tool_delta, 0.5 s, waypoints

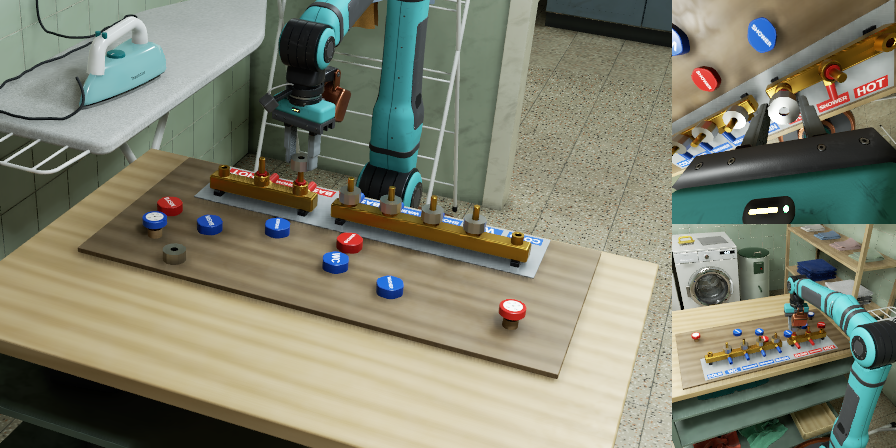R -13 879 1842, 0 100 0, -82 0 58, 39. Base. Camera 1004, 3 48 88, 100 -6 0

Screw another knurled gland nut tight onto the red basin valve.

R500500536500500502490 B500500500
